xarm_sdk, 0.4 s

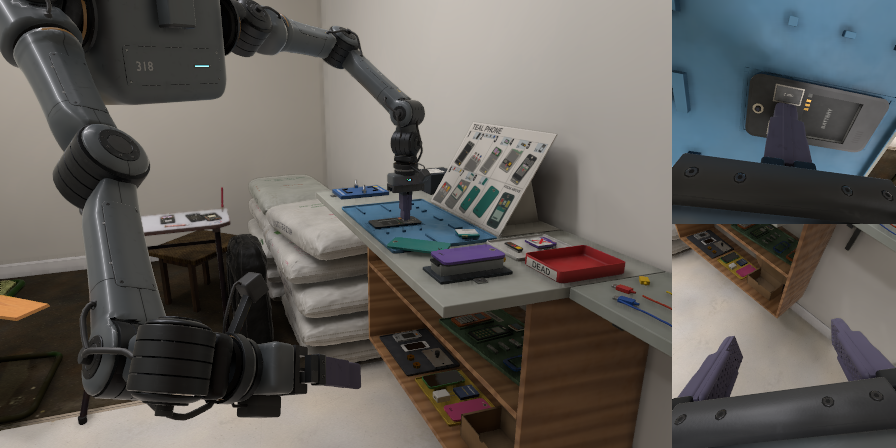R 592 -241 59, 14 84 -52, 92 8 37, 94. L 294 581 28, 0 0 -100, -63 -78 0, 0. Base. Camera 918 -653 412, -55 78 -28, 82 57 -3
right.set_servo_cartesian([591.7, -241.5, 59.4, 144.5, -49.9, 123.6])
right.set_gripper_position(850)
left.set_servo_cartesian([293.7, 580.9, 27.8, -179.9, 0.2, -39.0])
left.set_gripper_position(0)
base.move(0.0, 0.0, 0.0)

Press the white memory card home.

right.set_servo_cartesian([591.9, -241.8, 59.6, 144.5, -49.9, 123.6])
left.set_servo_cartesian([292.0, 578.9, 16.6, -179.9, 0.2, -39.0])
base.move(0.1, 0.0, 0.0)
